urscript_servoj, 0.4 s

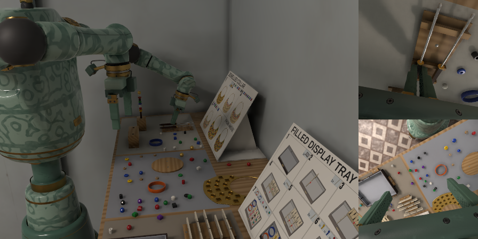R joints 105 48 -102 124 -116 100 -135, 364 -183 286, 0 0 -100, 0 100 0, 110. L joints 61 52 -88 47 -114 95 -23, 396 510 33, -33 -8 -94, 23 -97 0, 7. Torso joints 454. Base. Camera 651 -1082 591, -13 94 -32, 99 13 -4
servoj([1.8280, 0.8312, -1.7786, 2.1710, -2.0191, 1.7433, -2.3585]) # right
rq_move(0) # right
servoj([1.0610, 0.9113, -1.5309, 0.8160, -1.9961, 1.6666, -0.3958]) # left
rq_move(239) # left
set_torso([0.454])
set_base([0.000, 0.000, 0.0000])

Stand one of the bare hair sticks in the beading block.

servoj([1.0318, 1.1233, -1.4489, 1.1934, -2.0004, 1.5706, 0.0114]) # left
rq_move(255) # left
set_base([0.000, 0.000, -0.0004])
